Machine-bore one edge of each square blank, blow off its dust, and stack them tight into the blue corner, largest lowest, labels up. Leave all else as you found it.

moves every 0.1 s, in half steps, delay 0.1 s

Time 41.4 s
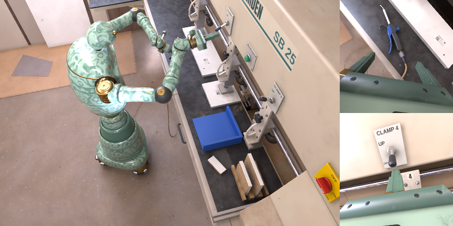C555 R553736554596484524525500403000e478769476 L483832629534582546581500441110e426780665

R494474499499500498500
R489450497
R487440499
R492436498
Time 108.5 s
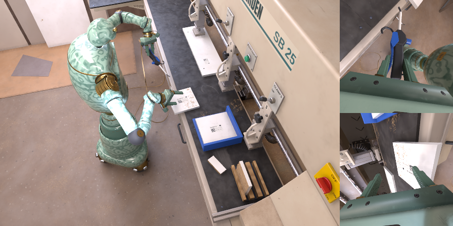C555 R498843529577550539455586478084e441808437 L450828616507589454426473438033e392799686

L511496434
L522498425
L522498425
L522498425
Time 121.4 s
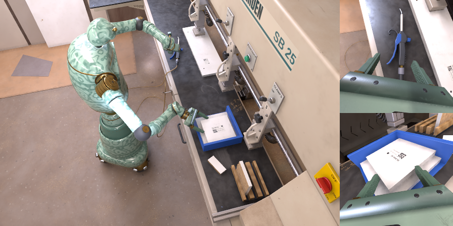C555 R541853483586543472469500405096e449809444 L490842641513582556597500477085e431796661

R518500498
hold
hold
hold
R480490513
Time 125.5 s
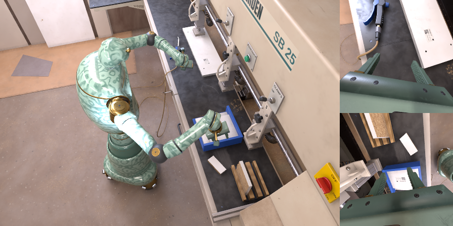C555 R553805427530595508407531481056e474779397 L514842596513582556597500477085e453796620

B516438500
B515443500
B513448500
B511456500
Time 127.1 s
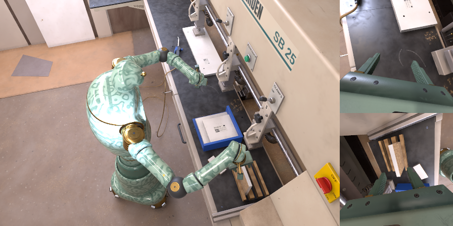C555 R573805390530595508407531481056e495779356 L533842560513582556597500477085e474796580

R523542507494500525500
R530552510493500530500
R530550510493500530500
R523548507493500526500
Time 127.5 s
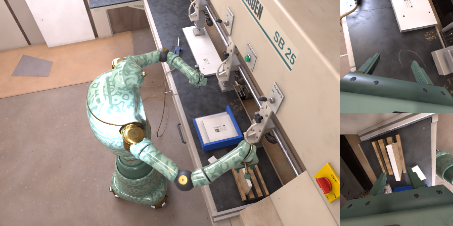C555 R578815391511599503403511480056e506780368 L533842560513582556597500477085e474796580

R518550506493500523492
R511552503
R506548501498500504494
R500548500
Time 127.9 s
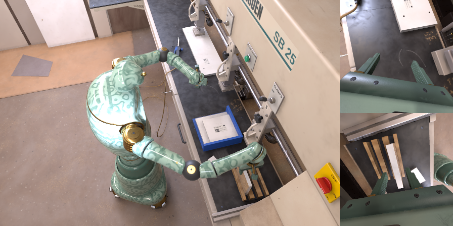C555 R581824392500600500402500479041e511781376 L533842560513582556597500477085e474796580

R497544499
R499528498
hold
hold
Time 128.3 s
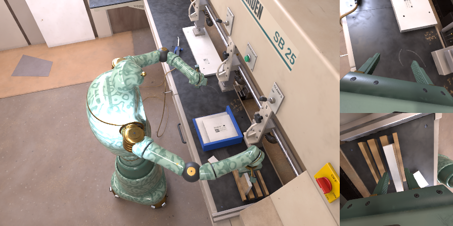C555 R581831392500600500402500479041e511786376 L533842560513582556597500477085e474796580

R498498501
R498498501500500500460
R500500500500500500460
R500500500500500500476
hold
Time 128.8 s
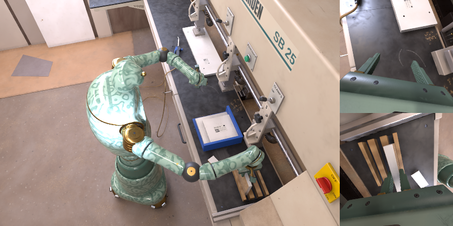C555 R581831392500600500402500479017e511786376 L533842560513582556597500477085e474796580

hold
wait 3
R499468498
R498438501501500497500
R500428514503498489500
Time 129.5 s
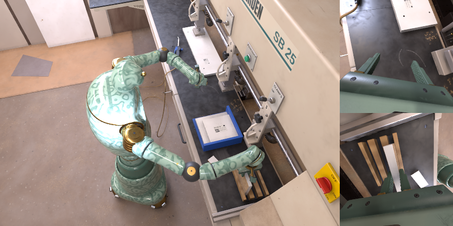C555 R581828392500600500402500479017e511783376 L533842559513582556597500477085e474796580

R500442526504494481500
R501458539507492474500
R499474548509492469500
R493484554511492465500
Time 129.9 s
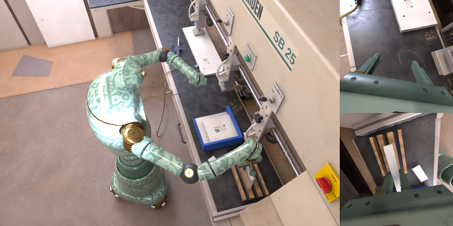C555 R582817398515599504404515476017e507783370 L533842560513582556597500477085e474796580

R487488555514494465500
R483492556514494465500
R480498555514496465500
R476504555514496465500
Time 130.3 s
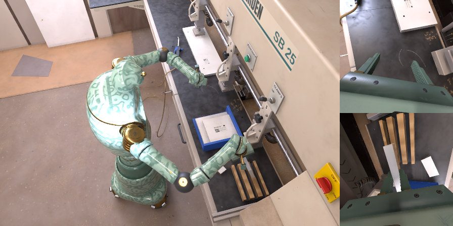C555 R580816408536592512411538474017e501786363 L533842559513582556597500477085e474796580

R471508556512498467500
R466510554512498467500
R463514554511498465500
R458518554511498465500
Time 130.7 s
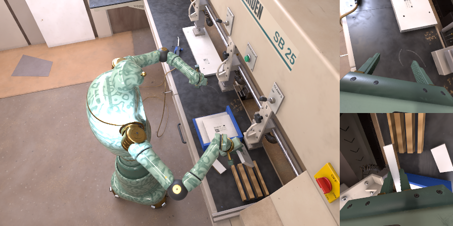C555 R573818421560577522427564478017e492791355 L533842560513582556597500477085e474796580

R455520552511498465500
R452520551511500465500
R449522551510500463500
R447524552508500464500
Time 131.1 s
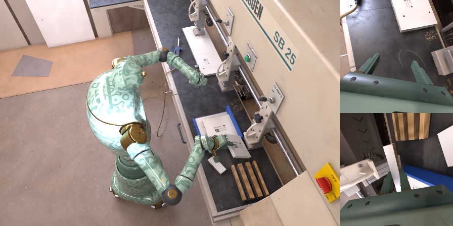C555 R565822431576559527443580483017e487796353 L533842560513582556597500477085e474796580

R445524551508500464500
R442524550510502463500
R438526548510502463500e479576527
R435526547508504464500e475580535
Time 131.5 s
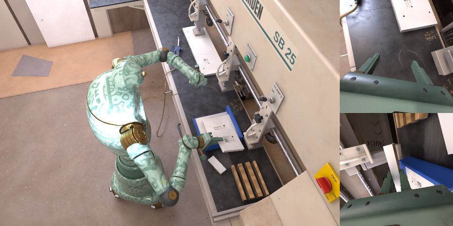C555 R552828443590533529469594491017e483812357 L533842560513582556597500477085e474796580

R433524547508506464500e470584542
R430526546510508463500
R433524544509508466500
R456514528505504478500
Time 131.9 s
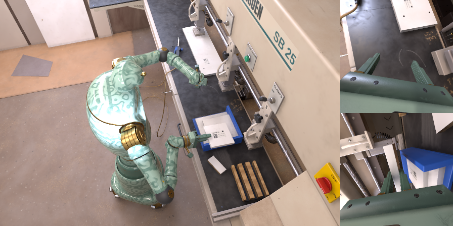C555 R540833451596510526490599498017e477826365 L533842560513582556597500477085e474796580

R481504512
R498498501501500497500
hold
hold
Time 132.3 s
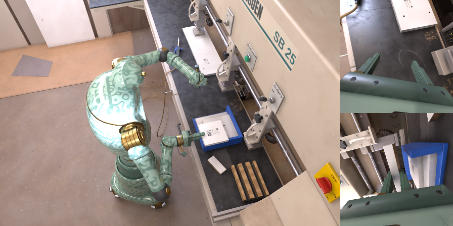C555 R534836455597501524499600500017e474832369 L533842559513582556597500477085e474796580

hold
B499503500
B498509500
B496517500
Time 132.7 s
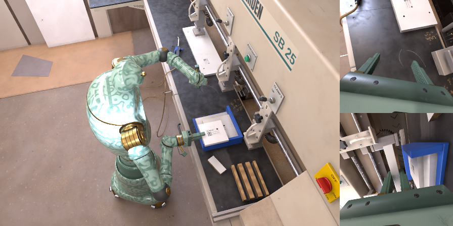C555 R534836456597501524499600501017e473832371 L533842560513582556597500477085e474796581

R498496504 B494523500
B492529500
B490535501
B489540501
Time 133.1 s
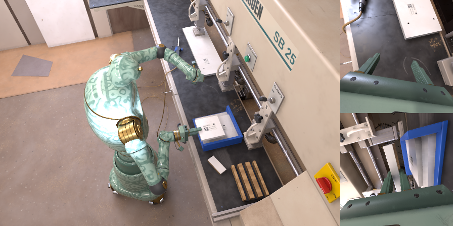C555 R529836465597501524499600501017e469832378 L528842570513582556597500477085e470796588

B488544500
B487548500
B486551501
B486553501
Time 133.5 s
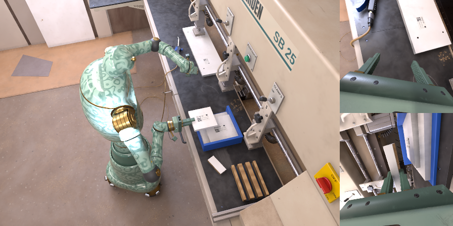C555 R519836482597501524499600500017e460832394 L518842587513582556597500478085e461796605

B486554501
B485555500
B485554500
B486552500
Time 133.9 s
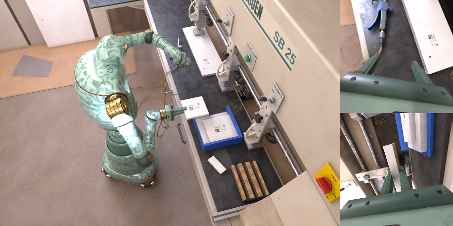C555 R508836503597501524499600500017e449832415 L507842608513582556597500478085e449796625

B487549501
B488546501
B489542501
B490537500
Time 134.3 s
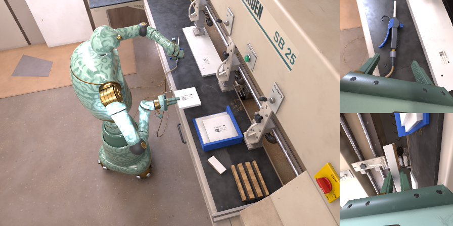C555 R497835524597501525499600500017e437832438 L495842629512582556598500478085e436796649

B491532500
B493526500
B494520501
B496513500
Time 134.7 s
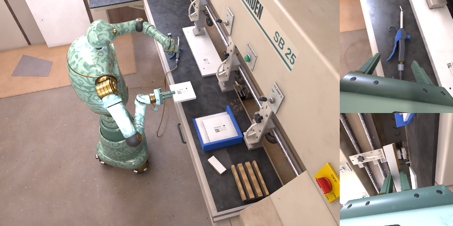C555 R491835534597501525499600500017e432832447 L490842639513582556598500478085e432796657

hold
hold
hold
hold
